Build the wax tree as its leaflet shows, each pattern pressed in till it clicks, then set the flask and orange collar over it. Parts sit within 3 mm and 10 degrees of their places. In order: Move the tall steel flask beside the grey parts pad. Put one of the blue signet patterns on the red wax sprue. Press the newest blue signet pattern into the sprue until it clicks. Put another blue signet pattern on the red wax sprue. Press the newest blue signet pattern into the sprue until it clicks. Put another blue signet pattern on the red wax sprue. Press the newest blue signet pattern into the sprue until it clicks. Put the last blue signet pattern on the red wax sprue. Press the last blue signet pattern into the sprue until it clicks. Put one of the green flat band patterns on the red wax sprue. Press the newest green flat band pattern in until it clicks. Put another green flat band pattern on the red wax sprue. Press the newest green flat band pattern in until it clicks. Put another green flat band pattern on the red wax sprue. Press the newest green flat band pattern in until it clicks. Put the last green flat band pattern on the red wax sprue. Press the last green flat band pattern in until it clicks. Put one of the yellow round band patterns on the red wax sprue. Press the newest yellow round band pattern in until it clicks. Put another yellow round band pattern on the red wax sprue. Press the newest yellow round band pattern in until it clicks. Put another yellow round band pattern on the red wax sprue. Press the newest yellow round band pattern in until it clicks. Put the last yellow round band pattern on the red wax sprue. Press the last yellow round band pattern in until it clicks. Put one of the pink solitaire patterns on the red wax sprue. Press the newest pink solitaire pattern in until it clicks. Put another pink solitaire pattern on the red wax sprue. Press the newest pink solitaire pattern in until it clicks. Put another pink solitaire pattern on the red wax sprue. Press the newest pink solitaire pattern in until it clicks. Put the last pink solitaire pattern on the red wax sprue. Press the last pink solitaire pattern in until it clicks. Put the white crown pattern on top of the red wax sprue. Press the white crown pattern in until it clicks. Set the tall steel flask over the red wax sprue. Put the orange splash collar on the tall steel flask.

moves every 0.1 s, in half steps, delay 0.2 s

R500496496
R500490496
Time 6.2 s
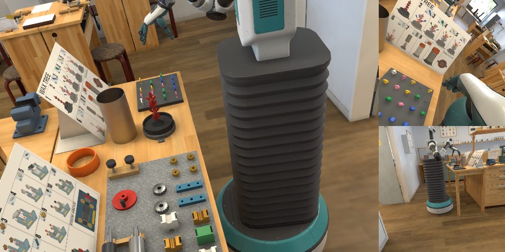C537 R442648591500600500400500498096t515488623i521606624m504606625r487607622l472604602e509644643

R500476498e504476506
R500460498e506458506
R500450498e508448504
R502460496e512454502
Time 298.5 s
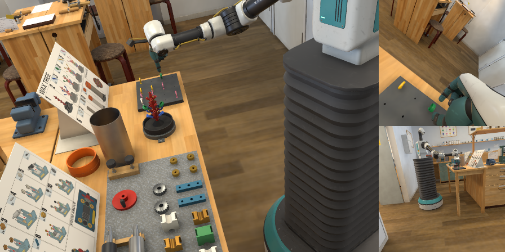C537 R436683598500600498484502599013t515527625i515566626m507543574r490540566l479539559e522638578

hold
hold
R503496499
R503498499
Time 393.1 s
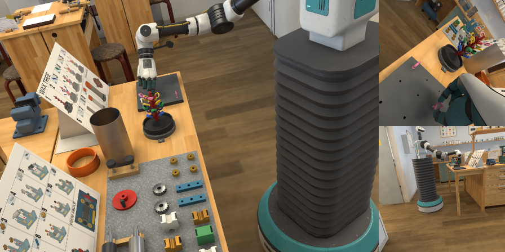C537 R429692563483598496515499401006t515532625i516562625m507544569r490541561l478540556e510637592

R504462498
R504448498
R511434486503498505500
R520424463508494512500
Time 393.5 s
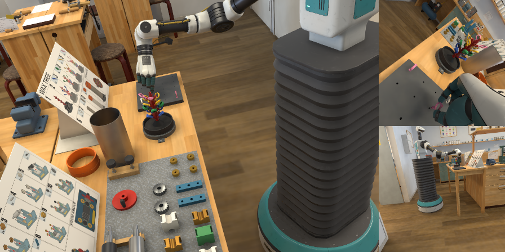C537 R429687563483598496515499401006t515532625i516562625m507544569r490541561l478540556e510636593

R533422441513492521500
R544426422513492529500
R552434411508492534500
R553440404502492539500
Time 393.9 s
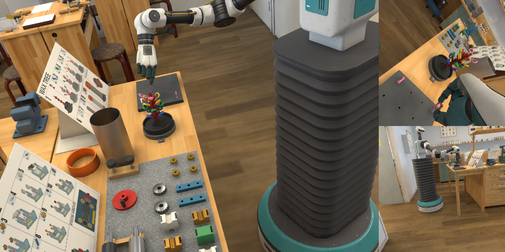C537 R433672555472596502518507402006t515532625i516562625m507544569r490541561l478540556e513634600

R553446402497492542500
R555452401489494546500t501506499i500496499l501500499
R555460401482498545500
R553470404478502545500
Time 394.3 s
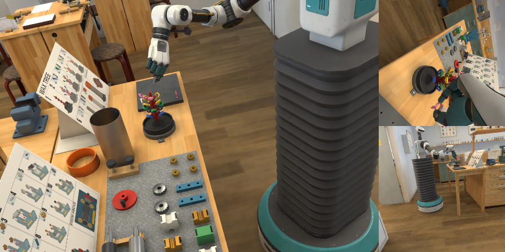C537 R444659533442582500520514403006t515532625i515562625m507544569r490541561l479540555e522641603

R544482413476504541500
R529496429479504533500
R512508453484504522500
R500516478492502511500
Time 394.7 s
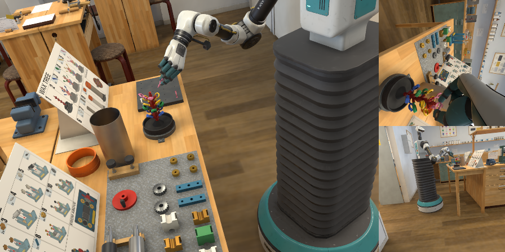C537 R452654517423563490516504401005t515533625i515563625m507544569r490541561l479540555e534657591

R493516495
R495510498
hold
hold
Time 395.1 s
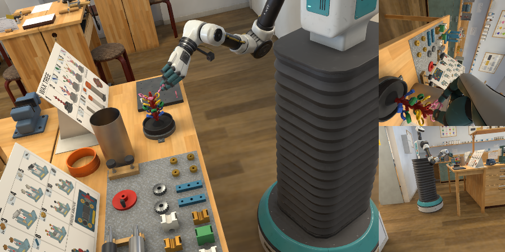C537 R451658513419557488514500401005t515533625i515563625m507544569r490541561l479540555e542664581

hold
hold
hold
R499498498
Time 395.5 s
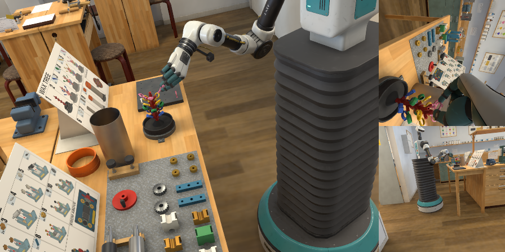C537 R451658512419557488514500401005t515533625i515563625m507544569r490541561l479540555e543664581

hold
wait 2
R498498496
R496500496501500497500
R494502496
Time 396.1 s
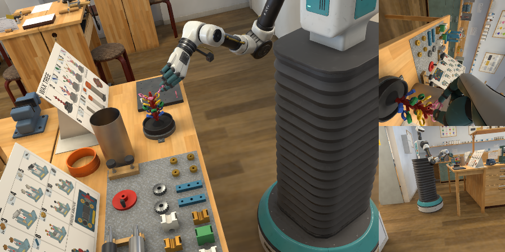C537 R451658512419557488514500401005t515533625i515563625m507544569r490541561l479540555e542664581

R494504496
R494504496
R494504496
R496502497
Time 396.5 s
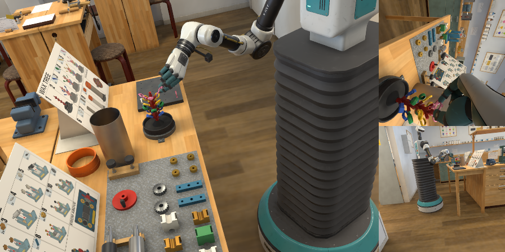C537 R449659512420558488514500401005t515533625i515563625m507544569r490541561l479540555e541664580

R496502497
hold
hold
hold
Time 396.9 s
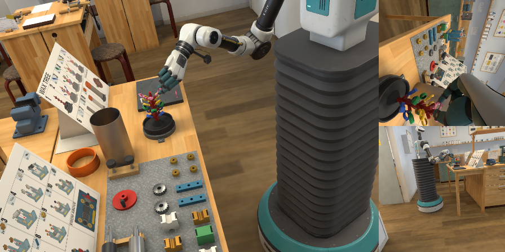C537 R448660512420558488514500401004t515534625i515562625m507544569r490541561l479540555e541664579

Rt501508497i501492498m500500499r500500499
R499500498i501493498l500500499
Rt500502499i500498499
Rt500498500i500502500m500500501r500500501l500500501
Rt500496500i500504500r500500501l500500501
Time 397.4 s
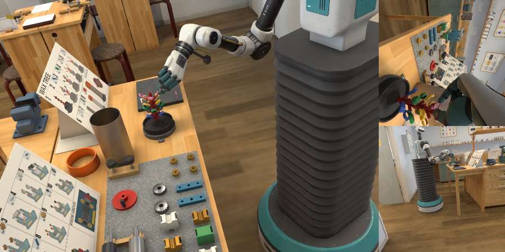C537 R448660512420558488514500401003t515534624i516561625m507544568r490541560l479540555e541664579

Rt500495500i500506500
Rt500493500i499506500m500500502r500500502l500500502
Rt500496500i499502500m500499503r500499503l501499503
Rm500499504
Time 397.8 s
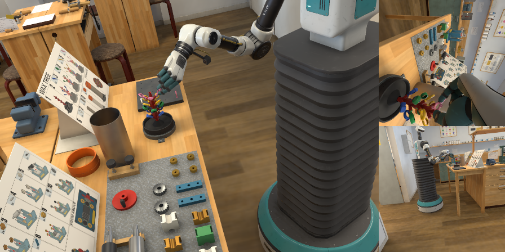C537 R448660512420558488514500401009t515530624i516565625m507544569r490541561l479540555e541664579

R504494498m499500502r500500502l500499502
R511488499m499500502r500500502
R518482500501500502500t500504500i500497500m500501502l500500501
R518480500
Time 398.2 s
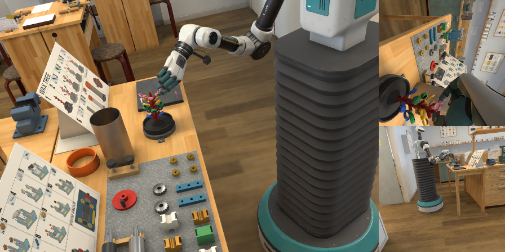C537 R448660512420558488514500401014t515526624i515567625m506543572r490540564l479539558e541664579

R513484500t500504500i500496500
Rt500504500i500496500
hold
Rt500503500i501496500
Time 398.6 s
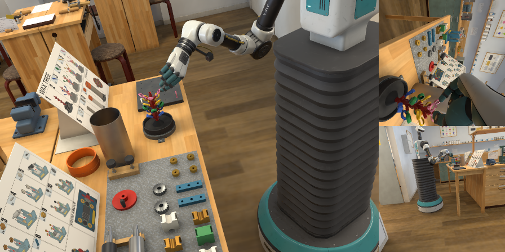C537 R451657512419558488514500401009t515530624i515565625m507544574r490540566l479539559e542664580

R498500496t500503500i501496500
Rt500503500
Rt500503500i500496500
R498500496t500504500i500496500
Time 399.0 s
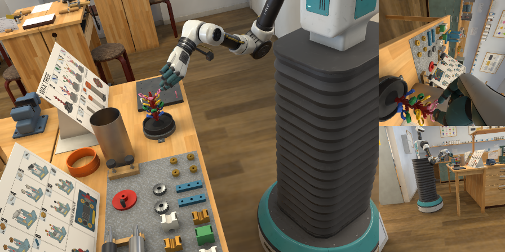C537 R451657512419558488514500401003t515534624i516560625m507544574r490540566l479539559e542664580

R494504496i500496500
R492508497t500504500i501496500
R492508497t500504500i501496500
R492508497t500501499i500498499
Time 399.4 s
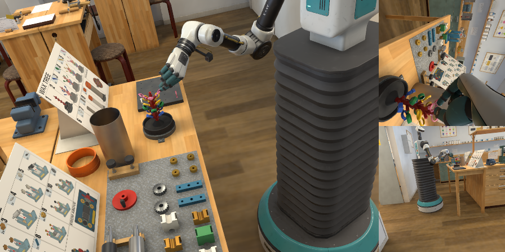C537 R449658512419558488514500401000t515538624i516555625m507544574r490540566l479539559e541664579

R492508497t501506497i501494497m500500498r500500499l500500499
R490508498500500500500t501509496i501492496m500500497r500500497l500500497
R492508497t502510497i502491497m500500497l501500497
Rt503511497i502490497m500500497r500500497
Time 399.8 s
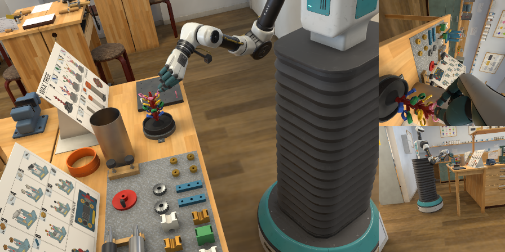C537 R449659512419557488515500401000t515538624i516554625m507544574r490540565l479539559e541664579

Rm500500497r500500497l501501498
hold
Rm500500497r499500497l500500498
R490510498m500500497l500500498
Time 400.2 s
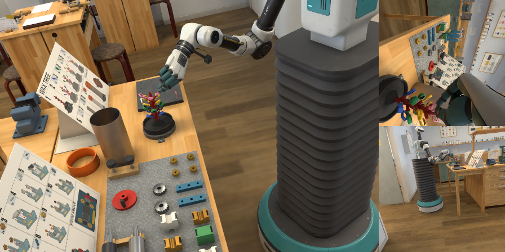C537 R449659512419557488515499401000t514539624i517554625m507544569r491540561l479540555e541664579

R488512499m500500497r500501497l500500498
hold
Rm500500497r500501498l500501498
hold
hold
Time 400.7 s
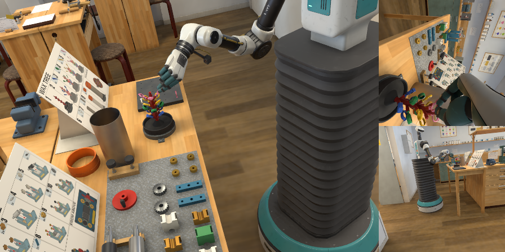C537 R448659512419557487515499401000t514539624i517554625m507544566r490541558l479540553e541664579

R504498500t505520492i503481491r499502500l500501500
R517486503t504517493i502484493m500500501r500501500l500500501
R523478502t502505498i501495498l500500501
R528480506502500499500t500488502i499510501m500499503r500498503l500499502
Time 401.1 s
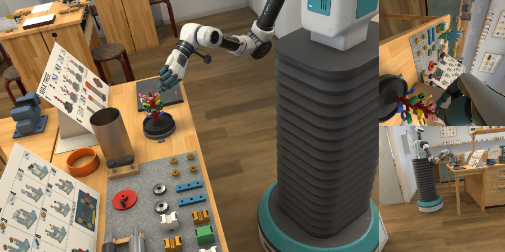C537 R449658512419557488515499401000t514544622i517550624m507544563r490542557l478541551e541664580

R526500521505496488500t501485502i499515501m500499505r500499504
R520526539510492475500t501487502m500500504l501498503
R507550559512490462500i499508501m500500502r500501504l501498503
R499566574512490453500m500500502r500500504l501498503
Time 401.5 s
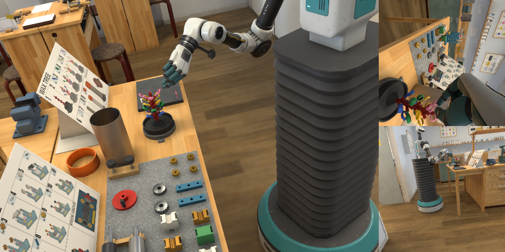C537 R454657514421560488516501401001t514535624i516558625m507543567r490541559l478540553e541663585

R494566586511494450500r500501503l500500502
R493560593511498450500t500499500m499500502r500500502l500500502
R494550595509504451500m499500502r500500502
R495542597507508452500m500500502l500500502
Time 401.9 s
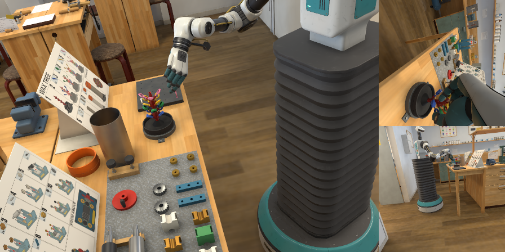C537 R455670529443582490522503403012t515528625i515566626m507543570r490541564l479538557e532642610

R495532588505512457500m500500502r500499501
R496526572503512465500m500500502
R500522545501508479500m500500502
R501522520500504491500
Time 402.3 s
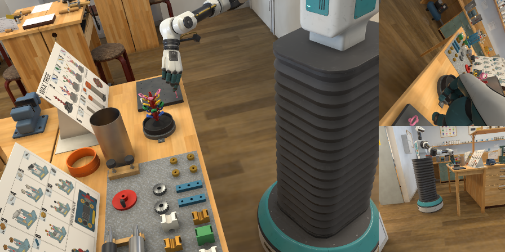C537 R455681551476597497517501401013t515527625i515567626m506543572r490541566l478539559e525624620

R503514505m500501501
hold
hold
hold
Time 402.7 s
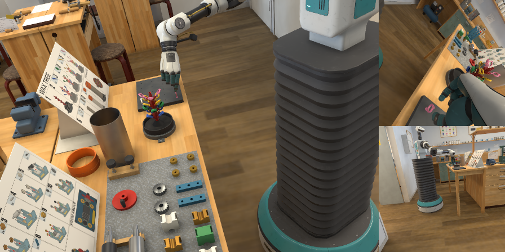C537 R455685556482598497514500401013t515527625i515567626m506543574r490540566l478539559e525625619

R501510497500498500500
R501524497
R502528499
R502524499t501502499i500498499
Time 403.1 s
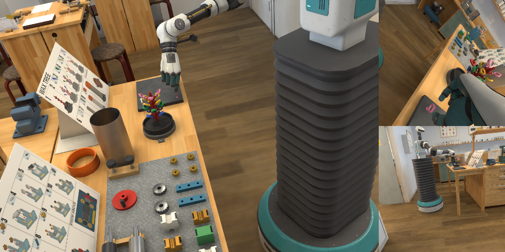C537 R455687556482598497515500401013t515527625i515567626m506544574r490540566l478539559e525626619

R501516497t500501500i499498500
R501510497t500501500
hold
hold
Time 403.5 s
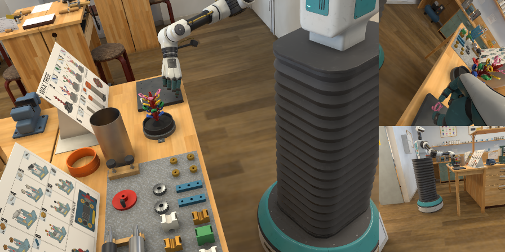C537 R455692556483598497515500401011t515528624i515565625m506544574r490540566l478539559e527632616

hold
R501498502
Rt500505500i501494500
hold
